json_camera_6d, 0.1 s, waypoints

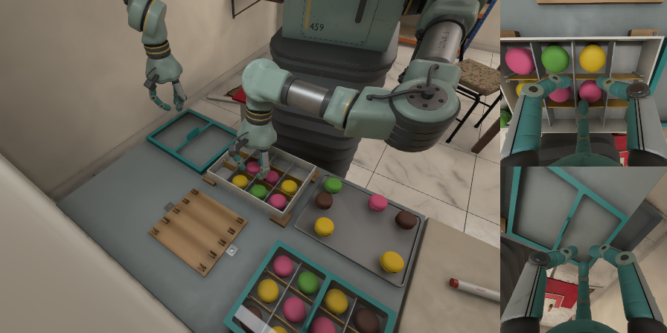R -224 -183 743, 2 66 75, -80 -44 41, 21, tips 0 -19 147, 16 9 146, -16 9 147. L 11 1 670, -5 73 68, -99 -10 3, 45, tips 0 31 146, 26 -15 147, -26 -16 147. Base. Camera 553, -2 -66 -75
{"right": {"position": [-0.224, -0.183, 0.743], "rotation": [-0.601, 0.608, -0.519, -0.799, -0.441, 0.409], "gripper": 0.021, "thumb": [0.000, -0.019, 0.147], "index": [0.016, 0.009, 0.146], "middle": [-0.016, 0.009, 0.147]}, "left": {"position": [0.011, 0.001, 0.670], "rotation": [-0.093, 0.671, -0.735, -0.994, -0.102, 0.033], "gripper": 0.045, "thumb": [0.000, 0.031, 0.146], "index": [0.026, -0.015, 0.147], "middle": [-0.026, -0.016, 0.147]}, "base": [0.000, 0.000, 0.000]}

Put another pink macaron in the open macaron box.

{"right": {"position": [-0.224, -0.183, 0.743], "rotation": [-0.601, 0.608, -0.519, -0.799, -0.441, 0.409], "gripper": 0.022, "thumb": [0.000, -0.019, 0.147], "index": [0.016, 0.009, 0.147], "middle": [-0.017, 0.009, 0.147]}, "left": {"position": [0.010, -0.002, 0.667], "rotation": [-0.092, 0.679, -0.729, -0.994, -0.100, 0.032], "gripper": 0.045, "thumb": [0.000, 0.031, 0.146], "index": [0.026, -0.015, 0.147], "middle": [-0.025, -0.015, 0.146]}, "base": [0.000, 0.001, 0.000]}
